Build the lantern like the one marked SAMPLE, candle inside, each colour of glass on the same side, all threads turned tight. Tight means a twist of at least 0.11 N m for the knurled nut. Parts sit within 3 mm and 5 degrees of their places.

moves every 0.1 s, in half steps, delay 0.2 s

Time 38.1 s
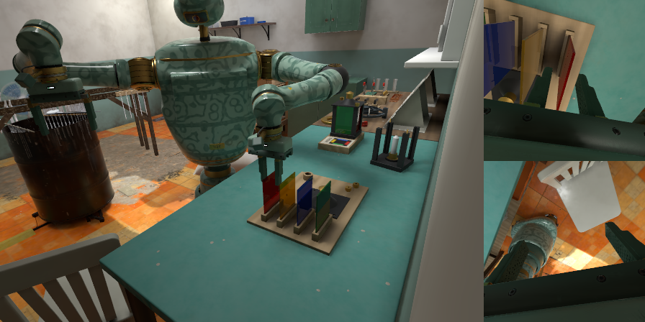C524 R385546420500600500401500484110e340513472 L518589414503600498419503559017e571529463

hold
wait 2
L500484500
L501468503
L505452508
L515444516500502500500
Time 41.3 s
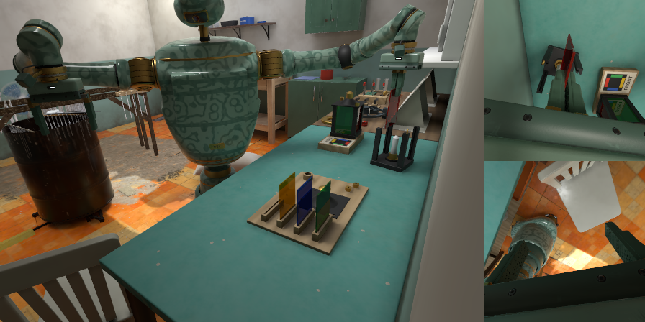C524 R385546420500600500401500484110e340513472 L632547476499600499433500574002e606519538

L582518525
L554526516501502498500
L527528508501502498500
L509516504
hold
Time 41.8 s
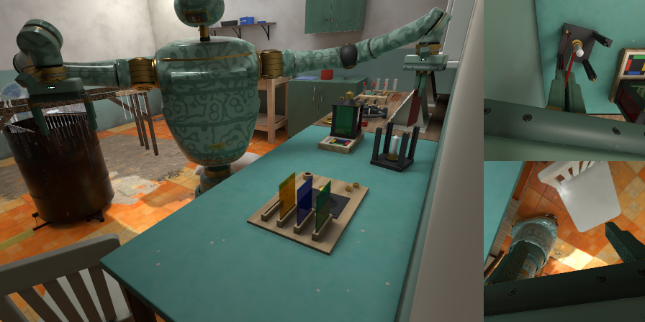C524 R385546420500600500401500484110e340513472 L650552481499600500435500576002e607519534

hold
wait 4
L498500499
hold
hold
L499498502
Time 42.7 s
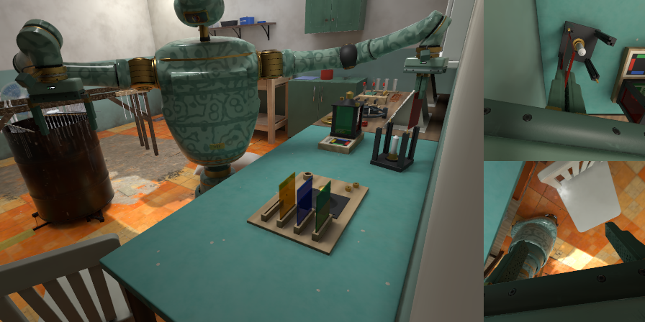C524 R385546420500600500401500484110e340513472 L650552481500600500435500576002e607519534

hold
L499500502
L499504502
L499508502
L500510500
L500508500
L499508502
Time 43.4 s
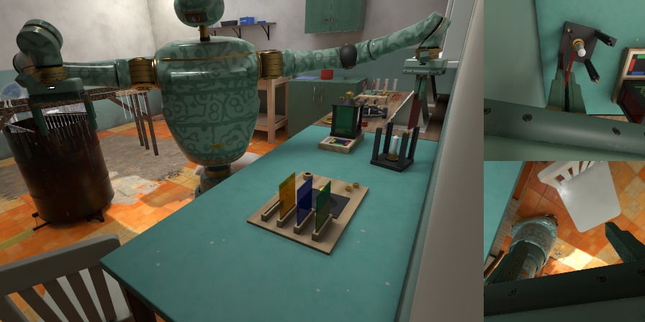C524 R385546420500600500401500484110e340513472 L650554481500600500435500576002e607519535

L499508502
L500508500
L500506500
hold
hold
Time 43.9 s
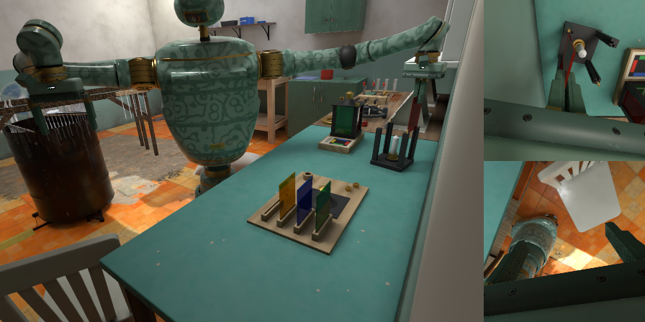C524 R385546420500600500401500484110e340513472 L650556481500600500435500576002e607519536

hold
L499510502
L499526502
L500544500
L500558500
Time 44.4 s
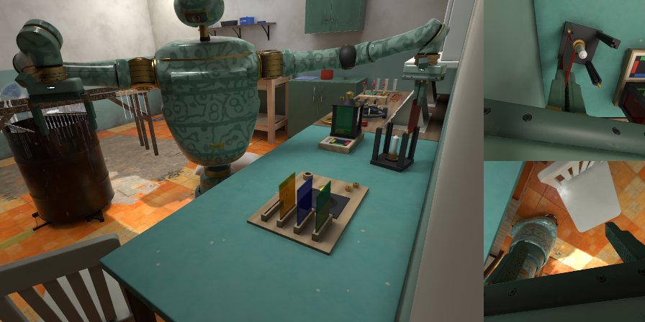C524 R385546420500600500401500484110e340513472 L650560481500600500435500576002e607520537

L499566502
L499566502
L499566502
L499564502
L500548500
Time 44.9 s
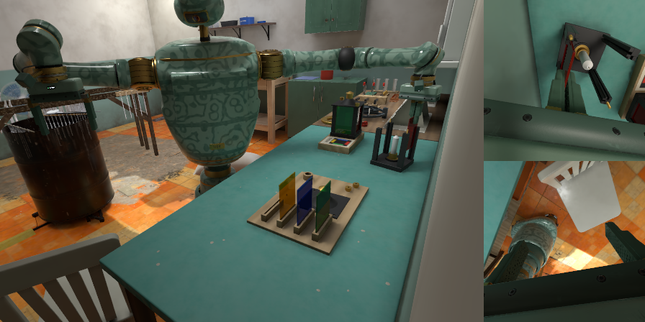C524 R385546420500600500401500484110e340513472 L650578481500600500435500576002e606521538

L498532499
L497522501
L499514502
hold
L500500500
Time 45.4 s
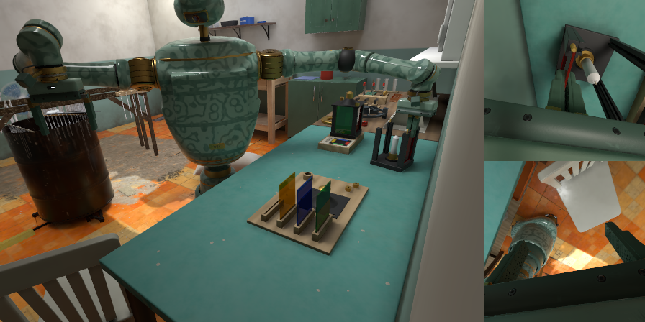C524 R385546420500600500401500484110e340513472 L650587481500600500435500576002e606522538

hold
hold
L499500502500500500514
hold
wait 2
L500490500
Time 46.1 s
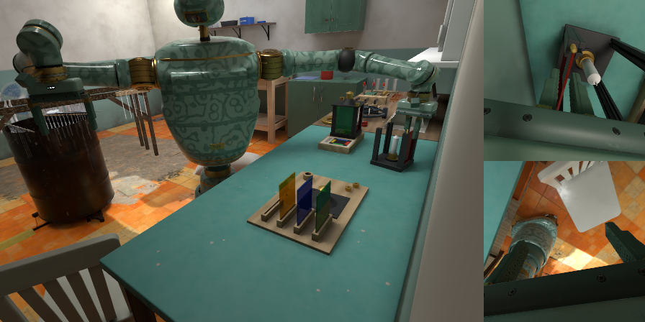C524 R385546420500600500401500484110e340513472 L650587481500600500435500576016e606522538

L500476500
L494454498
L488430493
L469424482500498500518
L442440467500496500500
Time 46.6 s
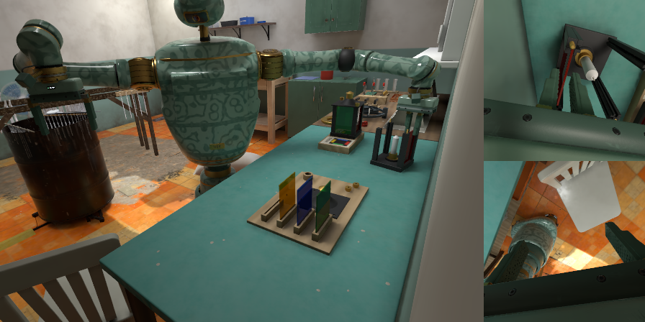C524 R385546420500600500401500484110e340513472 L650580481500600500435500576016e606521539

L422458453500496500500
L413476448499496502500
L409492446499496502500
L406500445500494500500
L406504445
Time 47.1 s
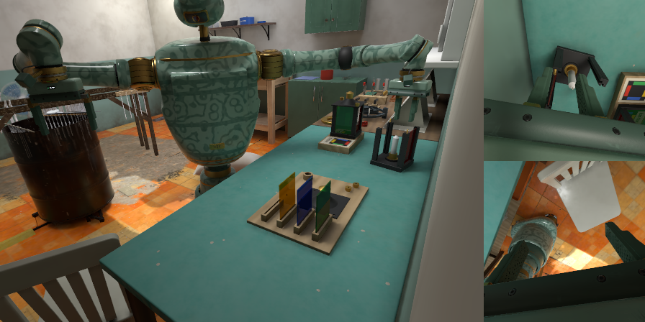C524 R385546420500600500401500484110e340513472 L631567469501600499432501574034e607520537

L407506447499496502500
L407506447499494502500
L406506445
L406504445499496502500e498500439
L409504446499496502500
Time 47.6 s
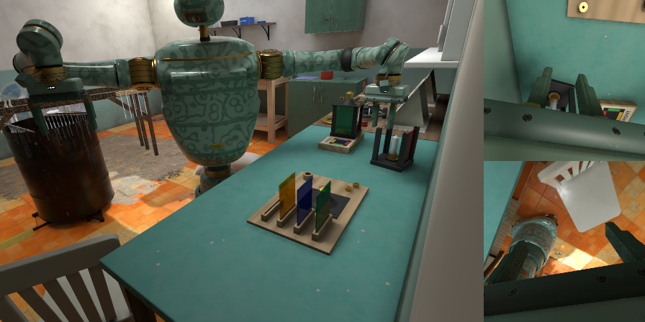C524 R385546420500600500401500484110e340513472 L606568454502600499429502570034e607522525

L411504447500496500500
L409506446500496500500
L409504446499496502500
L409504448499494502500
L407504447
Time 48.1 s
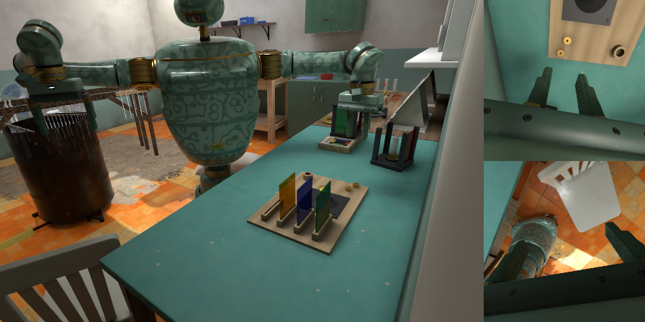C524 R385546420500600500401500484110e340513472 L581570439502600499426502567034e603522505

L409504446498496499500
L409504446498496499500
L409504446498496499500
L409504446498496499500
L409508446499496502500
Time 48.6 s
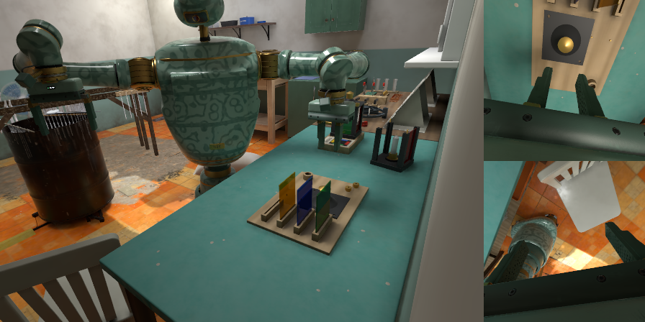C524 R385546420500600500401500484110e340513472 L553572422502600499423503564034e592522482

L413512448499496502500
L420516452498496499500
L437520463498496499500
L462522477
L483518489
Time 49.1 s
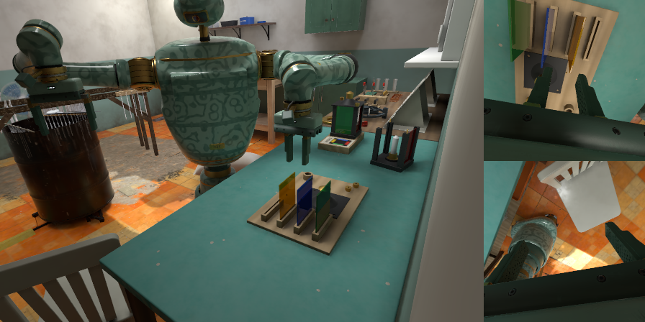C524 R385546420500600500401500484110e340513472 L531575409503600499421503561034e574523465

hold
L500500500
hold
hold
L502514501
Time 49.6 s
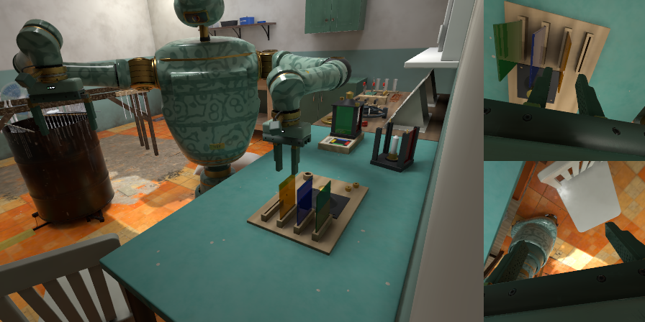C524 R385546420500600500401500484110e340513472 L528578407503600499420503560034e572524463

L502528501500498500500
L503538499
L502542501
L502536501
L502522501
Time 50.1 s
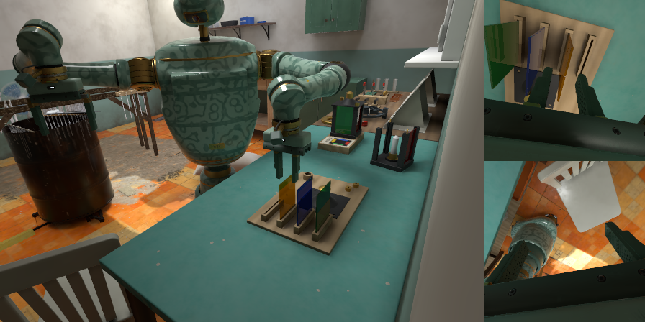C524 R385546420500600500401500484110e340513472 L528586406503600499420503559034e572529464

L500510500
hold
hold
L499498502498500499466
hold
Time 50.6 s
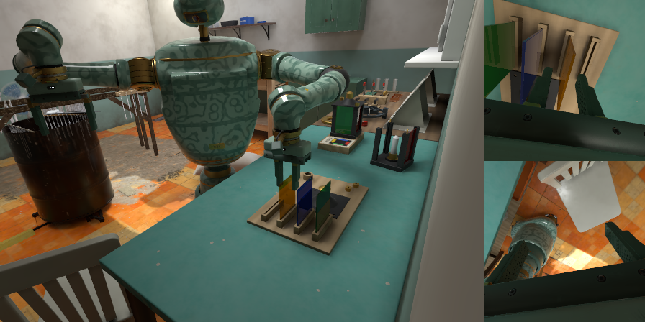C524 R385546420500600500401500484110e340513472 L528589406503600499420503559034e571531464

hold
hold
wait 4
L502498501
hold
hold
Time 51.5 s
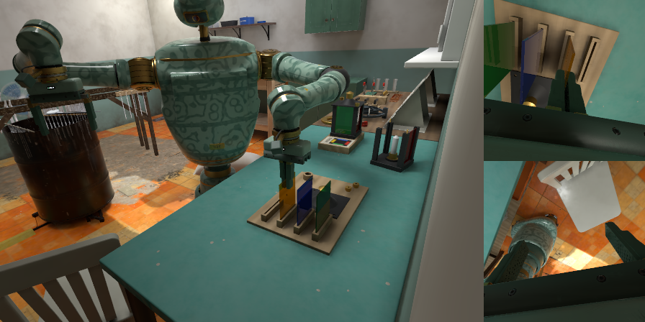C524 R385546420500600500401500484110e340513472 L528589406503600498420503559002e572531464

L502498501500500500500
hold
L499496502
L499484502
L499470502
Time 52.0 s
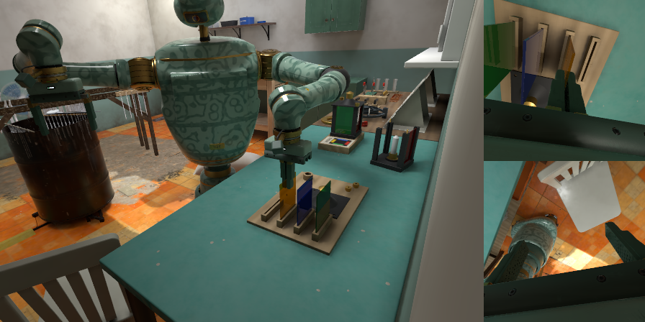C524 R385546420500600500401500484110e340513472 L528589406502600498420503559002e572531464

L501454503
L507440509
L526436527500502500500
L549440545502504501500
L564448557502504501500
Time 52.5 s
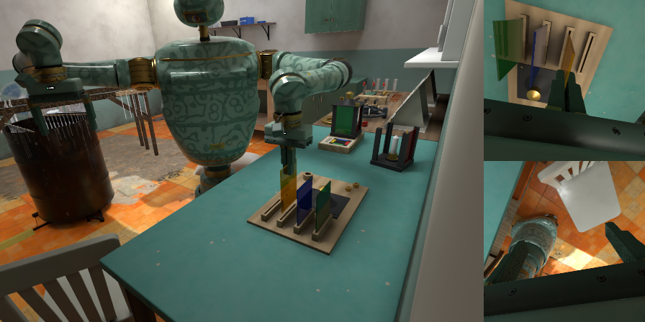C524 R385546420501600500401500484110e340513472 L531576409503600498420504560002e576523466

L571460561502504501500
L574468565502504501500
L575474567502504501500
L577478568503504499500
L579478567503504499500
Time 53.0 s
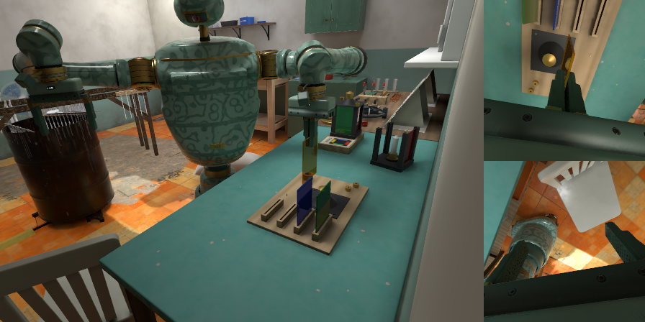C524 R385546420501600500401500484110e340513472 L550565426502600498422503563002e593518484

L578478566502504501500
L577478568502506501500
L576478565
L576478565503504499500
L577480568503506499500
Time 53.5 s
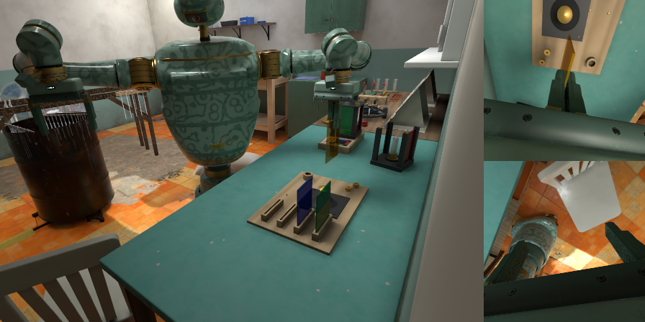C524 R385546420501600500401500484110e340513472 L571560444501600498425502566002e604517507

L577480568
L578478566502504501500
L578478566502504501500
L578478566500504500500
L578478566501504498500
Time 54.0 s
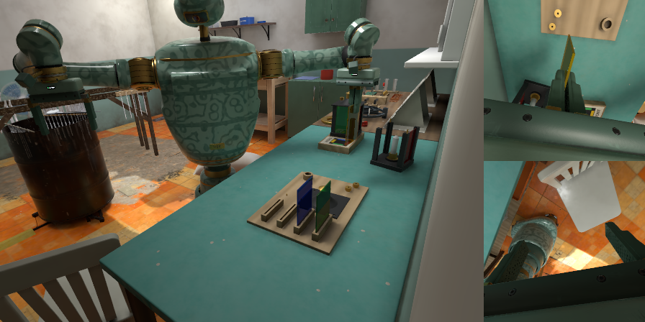C524 R385546420501600500401500484110e340513472 L592554462501600499428501570002e607518530

L578478566503506499500
L578478566
L578480566502504501500
L578482566500504500500
L579486569500504500500e487494546
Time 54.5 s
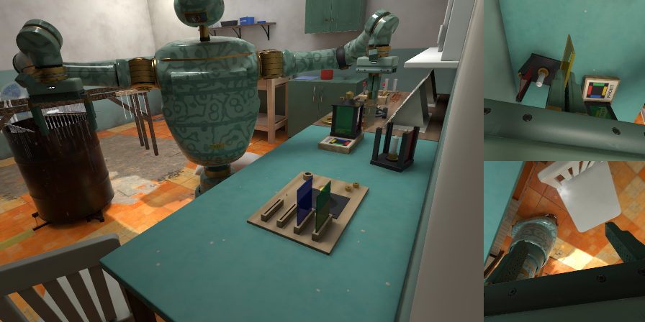C524 R385546420500600500401500484110e340513472 L613548480500600499431500573002e605520547

L579492569503506499500e486486542
L571506561e486480537
L561518553501502498500e487488534
L540524535e492494521
L520526516501502498500e496498511
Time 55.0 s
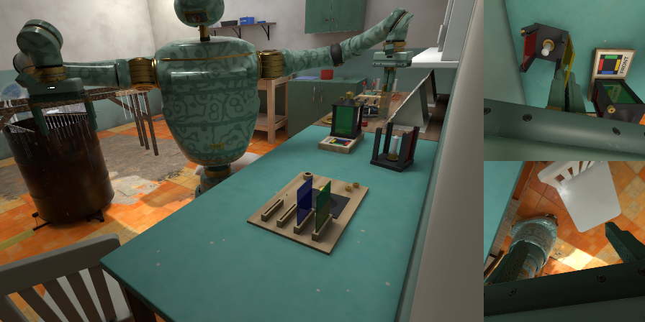C524 R385546420500600500401500484110e340513472 L633548497500600500434500575002e601517557

L506516507
hold
hold
hold
L500502500499500502500
L501506498
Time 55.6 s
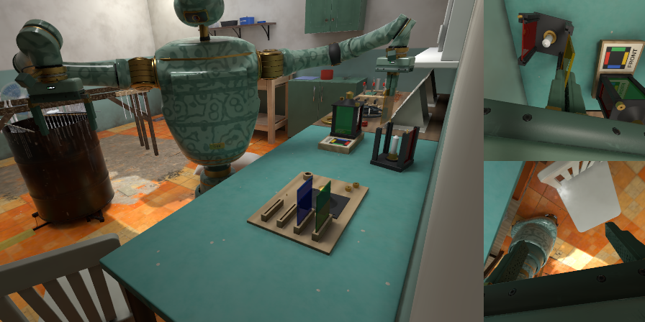C524 R385546420500600500401500484110e340512472 L635552499500600500435500576002e601517559

L501508498
L500508500
L499508502
L499510502
L499510502
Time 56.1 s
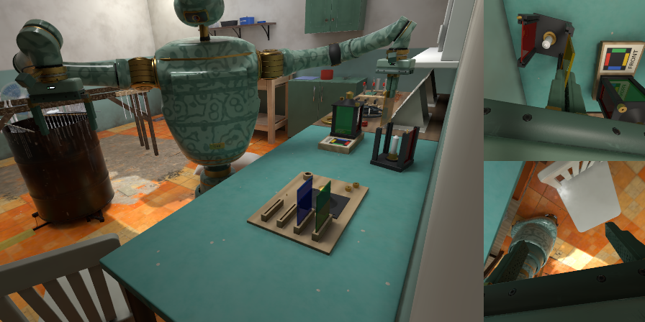C524 R385546420500600500401500484110e340512472 L635554499500600500435500576002e601518559

L500508500
L500506500
hold
hold
hold
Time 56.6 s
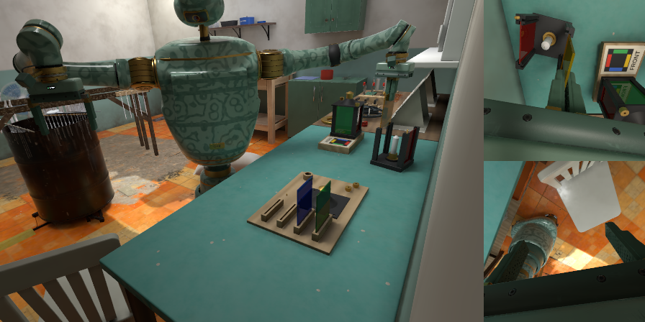C524 R385546420500600500401500484110e340512472 L635557499500600500435500576002e601518560

L499510502
L499526502
L500544500
L500556500
L499564502e498518506
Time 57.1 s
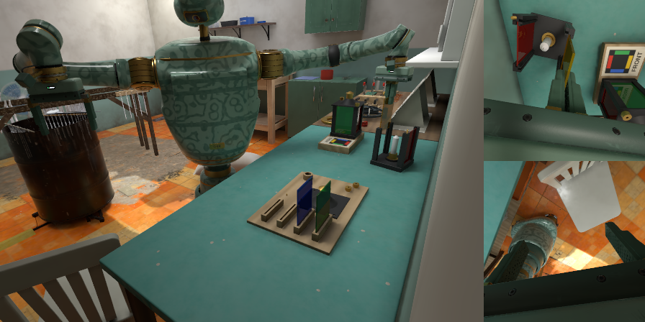C524 R385546420500600500401500484110e340512472 L635563499500600500435499576002e600519560

L499568502e499520504
L500566500
L499562502
L499548502
L500534500
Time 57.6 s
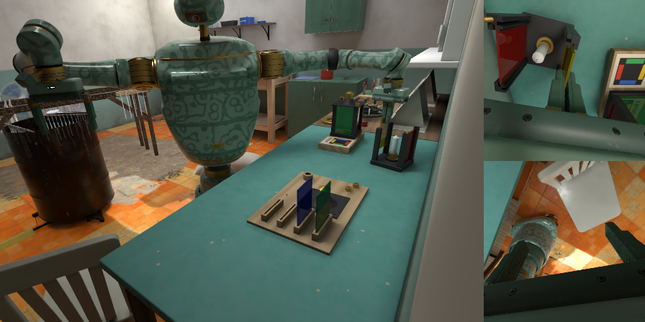C524 R385546420500600500401500484110e340513472 L635581499499600500435499576002e600523561

L500520500
L499514502
hold
hold
L500498500
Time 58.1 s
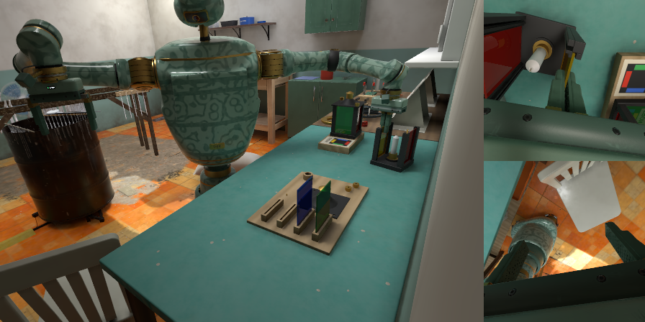C524 R385546420500600500401500484110e340513472 L635587499500600500435500576002e600523561

hold
L500500500500500500514
hold
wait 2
L499496502
L499484502
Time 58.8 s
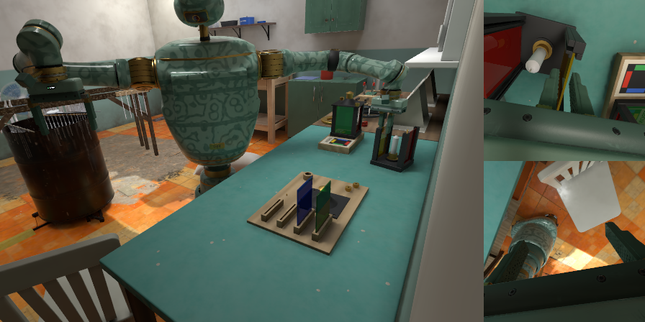C524 R385546420500600500401500484110e340513472 L635587499500600500435500576016e600523561

L498470499
L491450490e501502498
L478436479
L458446458500498500500
L440464439500496500518
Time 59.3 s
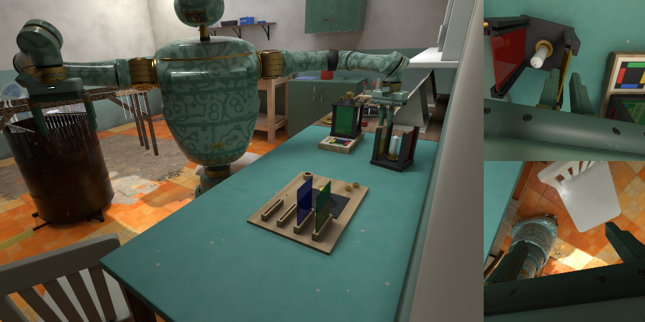C524 R385546420500600500401500484110e340513472 L633577497500600500435500576016e600523561

L430480431500494500500
L427490427
L427496427499496502500
L427500427499494502500
L429502428
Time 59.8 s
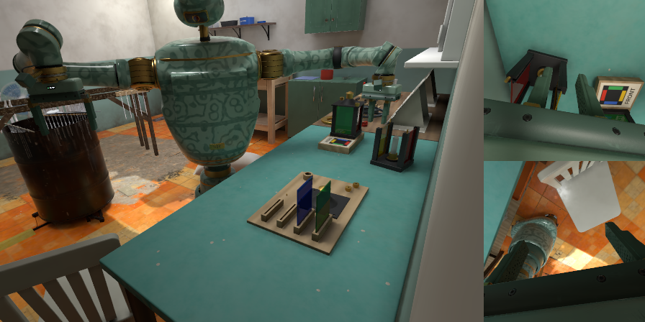C524 R385546420500600500401500484110e340513472 L615571478500600500432500573034e604520549

L429500428498496499500
L428500430498496499500
L426500429497496501500
L428500430499496502500
L431500429500496500500e495496412
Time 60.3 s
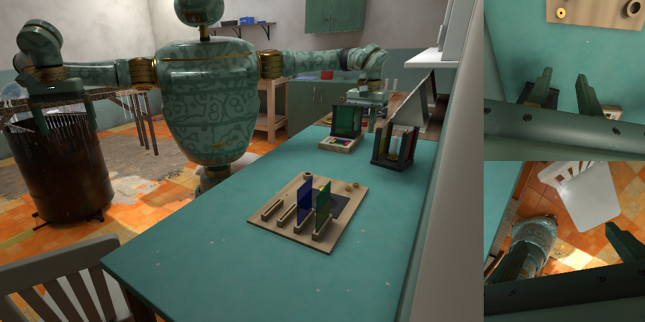C524 R385546420500600500401500484110e340513472 L595572457501600499428501570034e607521529

L429500428498494499500e489494412
L428500430
L430502431498496499500
L429500428498496499500
L429500428499496502500
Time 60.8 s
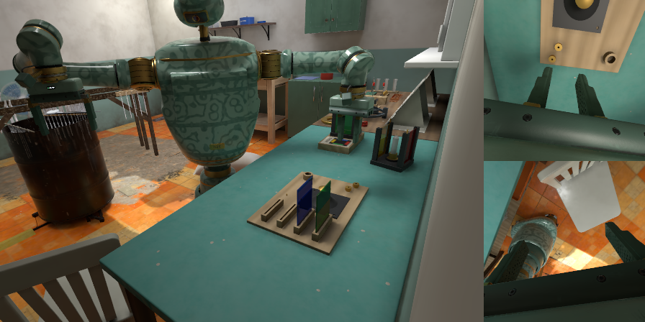C524 R385546420500600500401500484110e340513472 L575572437502600499425502566034e603521504

L431500429497496501500
L429500428498494499500
L429500428
L429502428498496499500
L429506428498496499500
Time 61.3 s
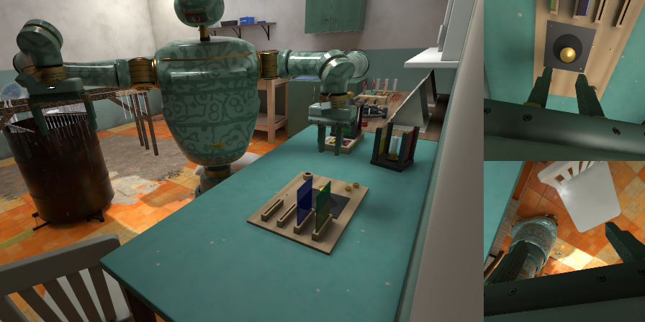C524 R385546420500600500401500484110e340513472 L555573417502600500422502563034e590520480

L435512435498496499500
L443516442497496501500
L462518460
L481520478
L495514492498500499500
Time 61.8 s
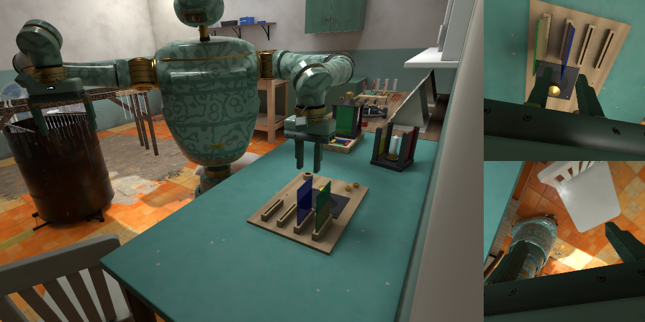C524 R385546420500600500401500484110e340513472 L539576400502600499420502560034e573522464

hold
hold
hold
L502512501
L502526501498498499500
L502536501
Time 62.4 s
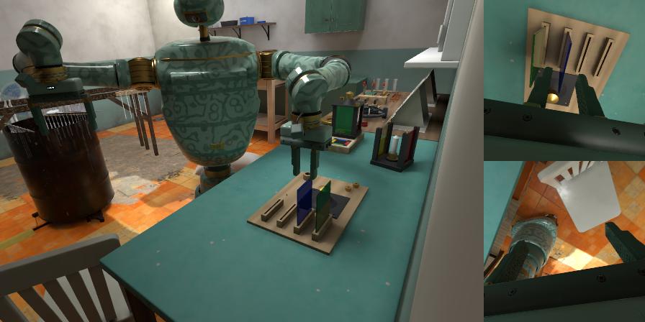C524 R385546420500600500401500484110e340513472 L538578399502600498420503560034e572524463

L501542503
L500534500
L500522500
L500510500
hold
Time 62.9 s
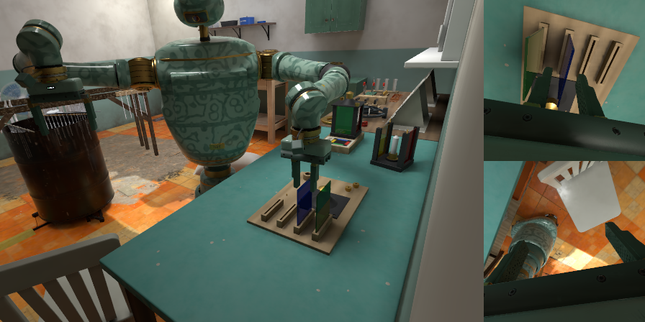C524 R385546420500600500401500484110e340513472 L538588399503600498420503559034e571529463

hold
L501500503500500500466
hold
hold
L500498500
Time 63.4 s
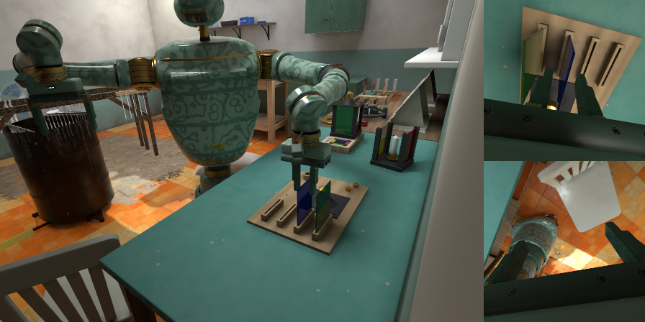C524 R385546420500600500401500484110e340513472 L538589399503600498420503559003e572529464

hold
hold
L499484502
L499466502
L499448502
L500434504
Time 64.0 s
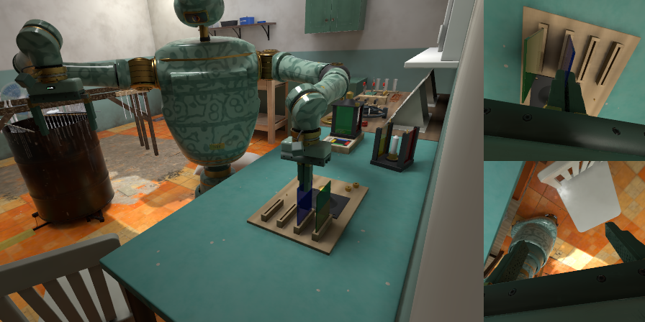C524 R385546420500600500401500484110e340513472 L538586399503600498420504559002e572528464

L510418512500496500500
L521408523500492500500
L536412535502486501500
L551424547502482501500
L565442559502478501500
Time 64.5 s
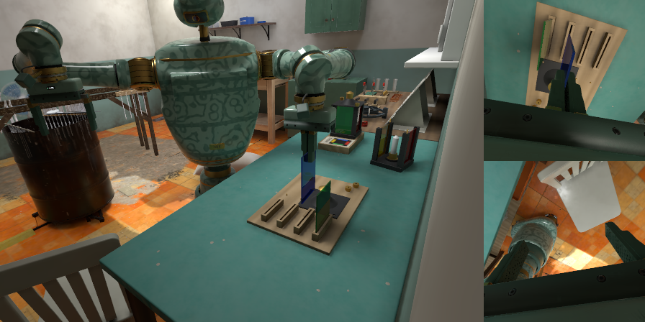C524 R385546420500600500401500484110e340513472 L543564404503600498416504554002e577515467

L574458565502476501500
L579472569502474501500
L579482569502474501500
L582486570502472501500
L581490569502472501500
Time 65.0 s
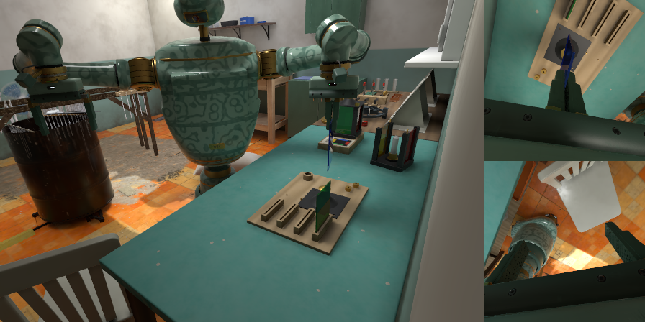C524 R385546420501600500401500484110e340513472 L562553421502600498406503534002e593509486

L581490569502472501500
L582490570502472501500
L581490569502474501500
L581490569502472501500
L580490571502472501500
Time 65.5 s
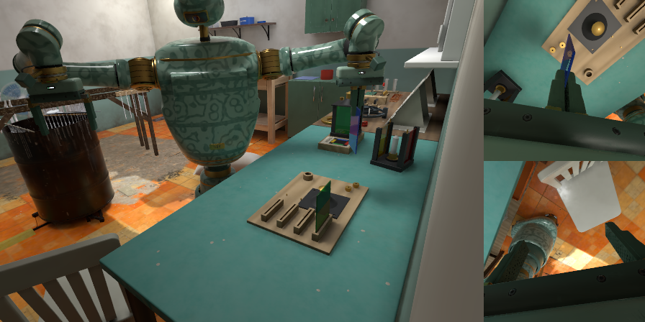C524 R385546420501600500401500484110e340513472 L585550440502600499400502509002e604510508

L582488572501472498500
L582488570500472500500
L582490570502472501500
L582490570502472501500
L582488570500472500500
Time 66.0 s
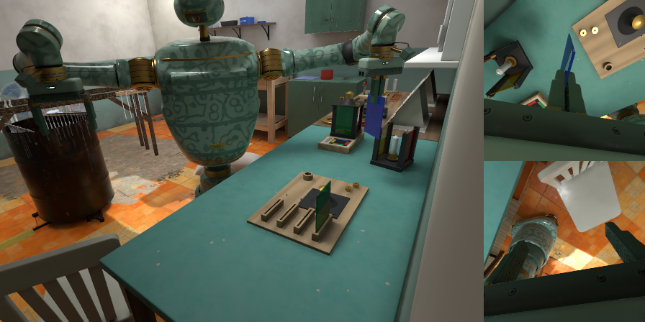C524 R385546420501600500401500484110e340513472 L609547461501600500402500480002e607516528

L582490570501472498500
L581490569503472499500
L581490569502474501500
L582492570500472500500
L582496572501472498500
